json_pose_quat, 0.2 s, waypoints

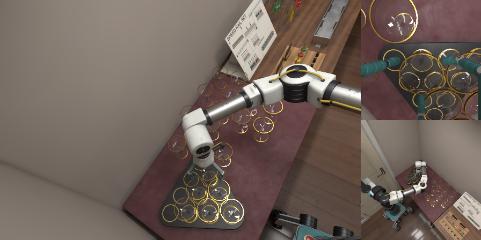R 609 -89 132, 0 0 -100, -33 94 0, 94, tips 0 -53 199, 46 27 200, -47 27 200. Base. Camera 412 174 1069, 37 -41 -83, -90 -40 -20
{"arm": {"position": [0.609, -0.089, 0.132], "rotation": [0.001, -0.169, 0.986, 0.002], "gripper": 0.094, "thumb": [0.000, -0.053, 0.199], "index": [0.046, 0.027, 0.200], "middle": [-0.047, 0.027, 0.200]}, "base": [0.000, 0.000, 0.000]}

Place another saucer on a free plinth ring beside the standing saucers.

{"arm": {"gripper": 0.095, "thumb": [0.000, -0.054, 0.200], "index": [0.047, 0.028, 0.200]}}
